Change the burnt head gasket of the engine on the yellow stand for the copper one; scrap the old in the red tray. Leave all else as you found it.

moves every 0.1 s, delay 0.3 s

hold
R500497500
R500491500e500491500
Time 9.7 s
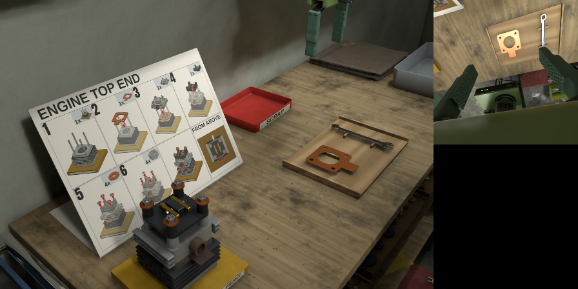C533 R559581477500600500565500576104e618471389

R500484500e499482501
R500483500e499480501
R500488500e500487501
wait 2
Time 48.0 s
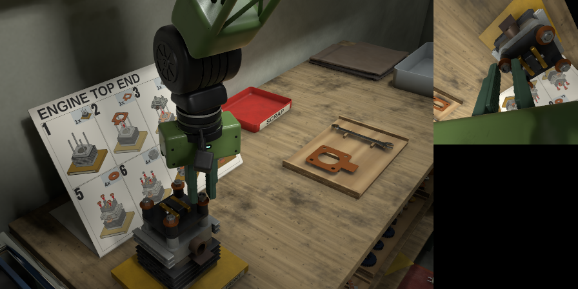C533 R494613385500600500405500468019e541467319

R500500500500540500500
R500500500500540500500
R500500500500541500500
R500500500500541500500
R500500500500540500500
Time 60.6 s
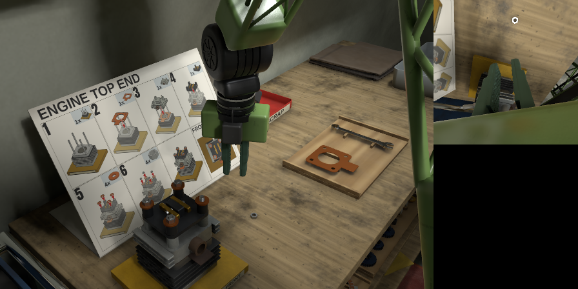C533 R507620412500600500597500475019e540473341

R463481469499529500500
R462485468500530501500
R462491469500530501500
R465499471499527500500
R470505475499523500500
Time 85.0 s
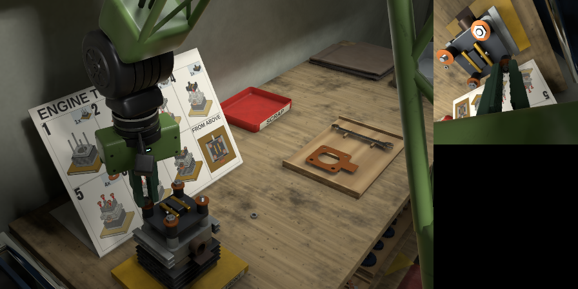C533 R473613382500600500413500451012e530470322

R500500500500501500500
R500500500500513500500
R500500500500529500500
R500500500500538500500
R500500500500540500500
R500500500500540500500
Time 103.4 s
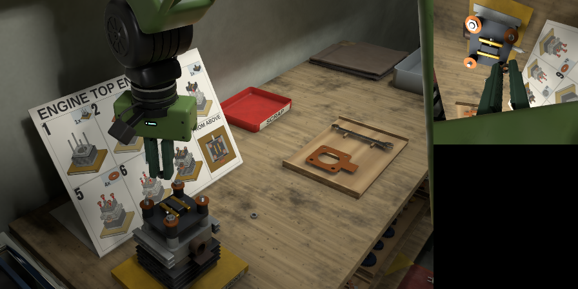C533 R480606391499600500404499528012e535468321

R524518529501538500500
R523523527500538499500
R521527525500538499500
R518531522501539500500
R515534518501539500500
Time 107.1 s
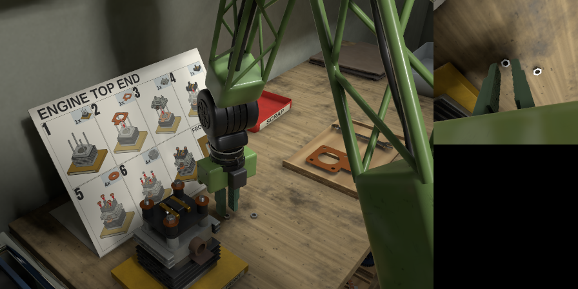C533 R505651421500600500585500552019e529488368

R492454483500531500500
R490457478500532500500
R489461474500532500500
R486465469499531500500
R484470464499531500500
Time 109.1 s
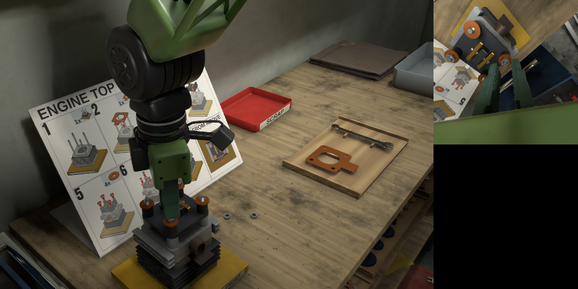C533 R483609372500600500530500404019e540466311

R500512500
R500507500
hold
R500500500500500500490
R500500500500500500481
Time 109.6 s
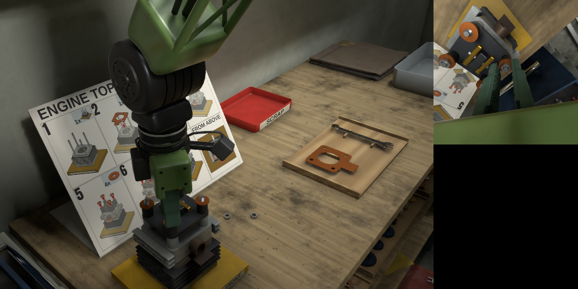C533 R483614373500600500530500404019e537467315

hold
R500500500
R500500500500497500500
R500500500500482500500
R500500500500467500500
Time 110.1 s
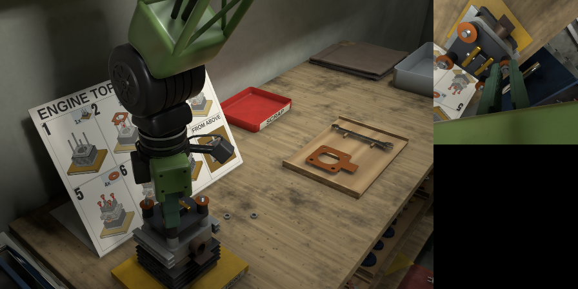C533 R483615373500600500530500404012e537467315

R500500500500461500500
R500500500500460500500
R500500500500460500500
R500500500500460500500
R500500500500459500500
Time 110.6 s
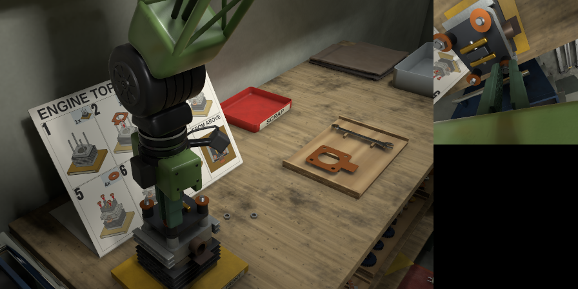C533 R483615373500600500565500424012e537467315

R500500500500459500500
R500500500500460500500
R500500500500460500500
R500500500500460500500
R500500500500460500500
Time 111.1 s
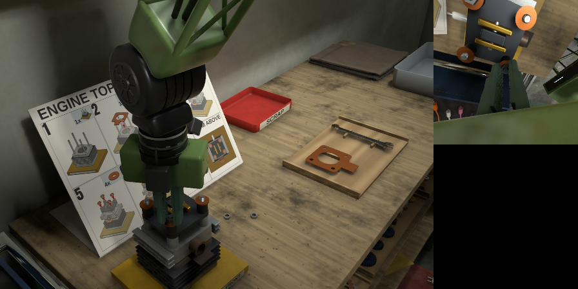C533 R483615373500600500600500491012e537467315

R500500500500460499500
R500500500500460499500
R500500500500459500500
R500500500500459500500
R500500500500460500500
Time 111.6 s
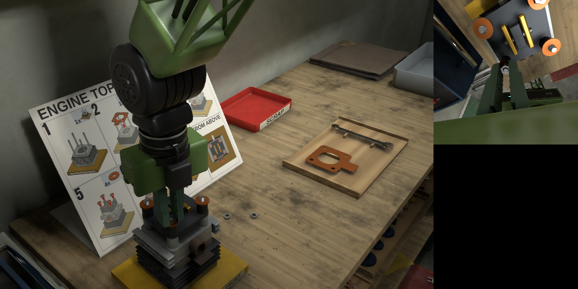C533 R483615373500600500578500563012e537467315

R500500500500460500500
R500500500500460500500
R500500500500460500500
R500500500500460500500
R500500500500460500500
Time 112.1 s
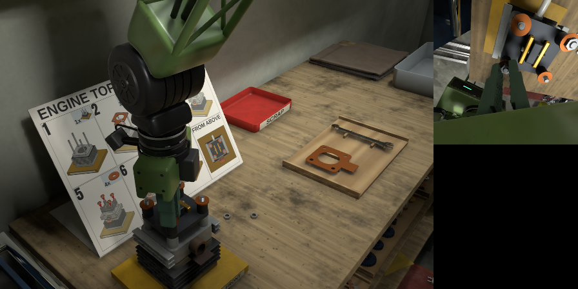C533 R483614373500600500512500599012e537467315

R500500500500460500500
R500500500500459500500
R500500500500459500500
R500500500500460500500
R500500500500460500500
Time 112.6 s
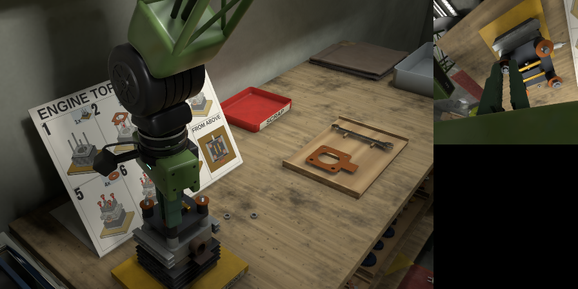C533 R483614373500600500440500580012e537467315

R500500500500460500500
R500500500500460500500
R500500500500463500500
R500500500500471500500
R500500500500481500500
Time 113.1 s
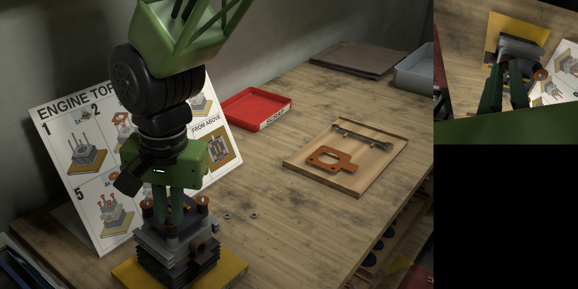C533 R483614373500600500401500516012e537467315

R500500500500491500500
hold
hold
R500500500500500500510
R500500500500500500507
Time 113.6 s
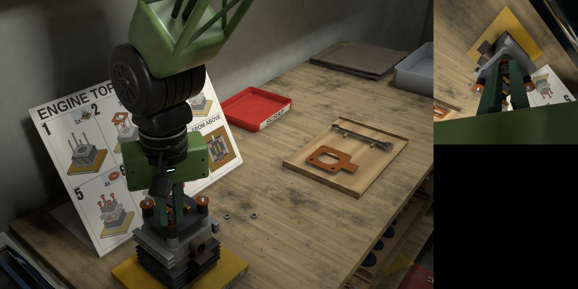C533 R483614373500600500405500470012e537467315

hold
hold
R500500500500506500500
R500500500500522500500
R500500500500535500500
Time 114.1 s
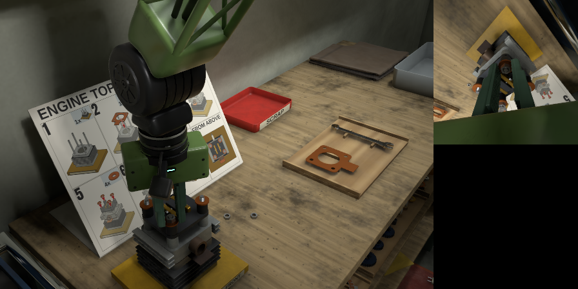C533 R483614373500600500405500470019e537467315

R500500500500540500500
R500500500500540500500
R500500500500540500500
R500500500500540500500
R500500500500541500500
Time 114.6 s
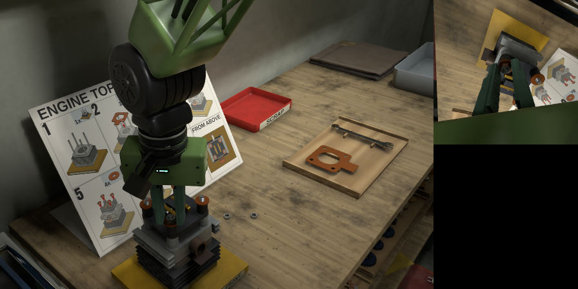C533 R483614373500600500401500514019e537467315

R500500500500541500500
R500500500500540500500
R500500500500540500500
R500500500500540500500
R500500500500540500500
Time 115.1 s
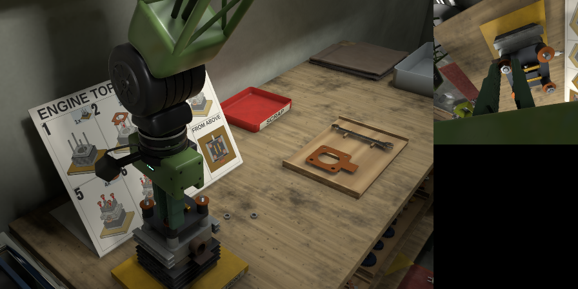C533 R483614373500600500439500579019e537467315

R500500500500540500500
R500500500500540500500
R500500500500540500500
R500500500500540500500
R500500500500541500500
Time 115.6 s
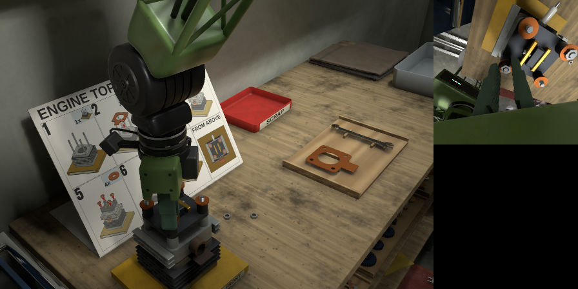C533 R483614373500600500511500599019e537467315

R500500500500541500500
R500500500500540500500
R500500500500540501500
R500500500500540501500
R500500500500540500500
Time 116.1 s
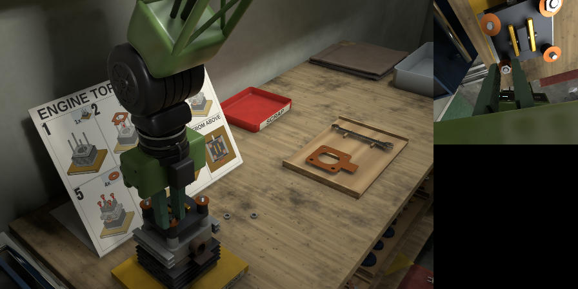C533 R483614373500600500577500564019e537467315

R500500500500540500500
R500500500500540500500
R500500500500540500500
R500500500500541500500
R500500500500541500500
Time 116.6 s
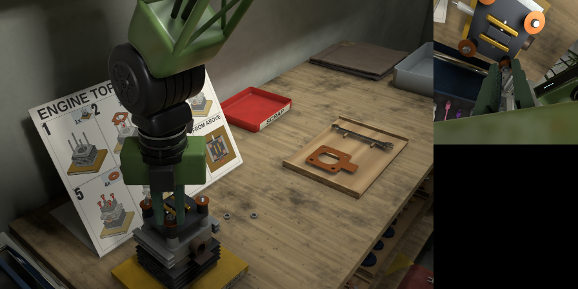C533 R483614373500600500600500493019e537467315

R500500500500540500500
R500500500500540500500
R500499500500540500500
R500500500500540500500
R500501500500540500500
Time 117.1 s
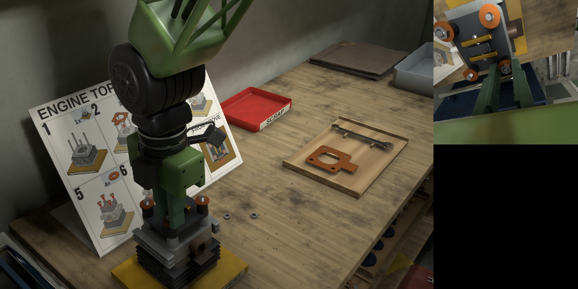C533 R483614373500600500566500425019e537467315

R500500500500538500500
R500500500500533500500
R500500500500521500500
hold
hold
